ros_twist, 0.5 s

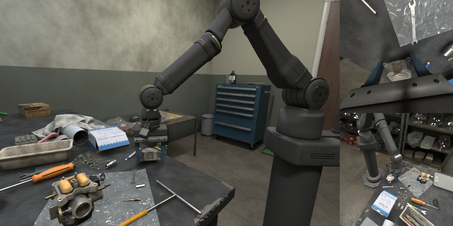R 613 112 23, 1 -5 -100, 98 18 0, 75. Camera 551 687 313, -1 -98 -21, -100 0 2

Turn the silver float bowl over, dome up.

twist: {linear: {x: 0.000, y: 0.003, z: -0.014}, angular: {x: 0.07, y: 0.01, z: 0.00}}
gripper: {position: 0.065}
